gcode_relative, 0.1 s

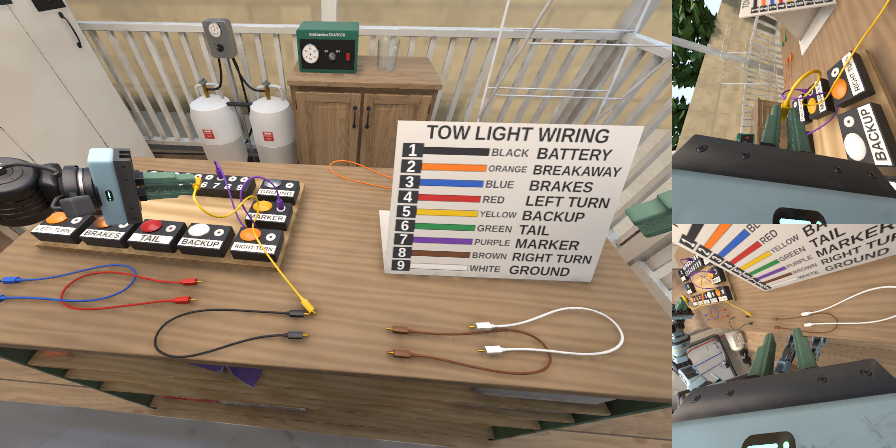R 424 -342 1119, 10 58 -81, 3 -82 -58, 26. L 526 299 1049, 54 -79 -31, -25 20 -95, 11. Base. Head 5 47. Camera 178 7 1345, 68 6 -73, 8 -100 0

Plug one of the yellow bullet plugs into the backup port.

T2 G91 G1 X0.2 Y-0.1 Z-1.2 A-4.7 B6.7 C1.7 S0.0
